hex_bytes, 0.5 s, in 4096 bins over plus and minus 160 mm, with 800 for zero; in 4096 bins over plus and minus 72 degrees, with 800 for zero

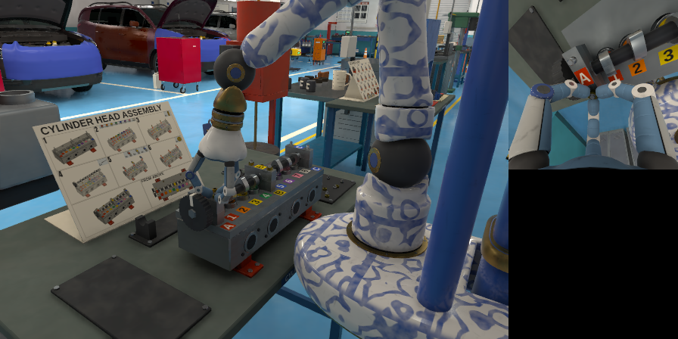R -69 329 674, -15 99 -2, 99 14 -6, 11, tips 0 -14 132, 11 6 132, -11 7 132. Base. Camera 507, 1 37 93, 100 -2 0

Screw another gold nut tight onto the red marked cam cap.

8037FB7F87FC805B5CFFF8008337E67CB7E57D98357E57D9800800800
